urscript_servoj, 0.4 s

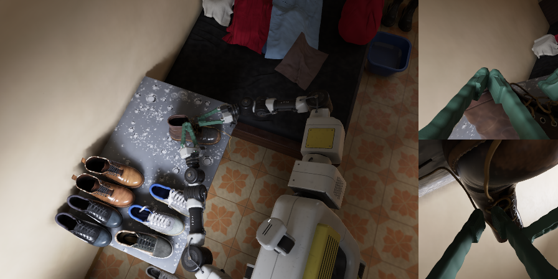R joints 96 84 -84 98 17 24 -84, 702 -467 98, 79 61 -12, -56 78 29, 10. L joints 107 -17 -82 55 12 -8 -163, 734 -386 190, 52 -85 10, -57 -43 -70, 0. Torso joints 208. Camera 352 135 1540, 17 -34 -93, -93 -38 -4
servoj([1.6671, 1.4627, -1.4602, 1.7032, 0.2981, 0.4273, -1.4662]) # right
rq_move(234) # right
servoj([1.8625, -0.2996, -1.4306, 0.9655, 0.2048, -0.1465, -2.8510]) # left
rq_move(255) # left
set_torso([0.208])

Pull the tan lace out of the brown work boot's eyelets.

servoj([1.8854, 1.4279, -1.6043, 1.6109, 0.1673, 0.5788, -1.5395]) # right
servoj([1.8613, -0.2988, -1.4329, 0.9637, 0.1939, -0.1517, -2.8490]) # left
rq_move(254) # left
set_torso([0.206])
